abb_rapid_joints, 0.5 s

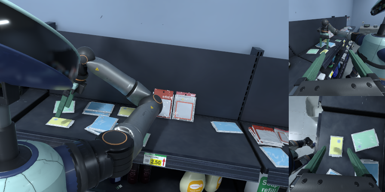R joints 90 62 -55 112 -80 101 8, 420 -243 1163, 26 25 -93, 71 -70 1, 72. L joints 75 38 -30 89 -41 90 -38, 385 98 1317, -31 -92 -24, -95 31 3, 80. Torso joints 383. Camera -359 43 1588, 69 -60 -40, -62 -78 10
T_ROB_R: MoveAbsJ [89.9,61.6,-55.2,111.9,-79.6,100.9,7.6], vmax, fine, tool0;
T_ROB_R: g_MoveTo 72.0;
T_ROB_L: MoveAbsJ [74.8,37.8,-30.3,88.6,-41.5,89.5,-37.6], vmax, fine, tool0;
T_ROB_L: g_MoveTo 80.0;
Set_torso [382.9];

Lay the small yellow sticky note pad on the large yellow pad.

T_ROB_R: MoveAbsJ [85.5,61.5,-57.1,114.1,-83.5,96.2,8.0], vmax, fine, tool0;
T_ROB_R: g_MoveTo 67.0;
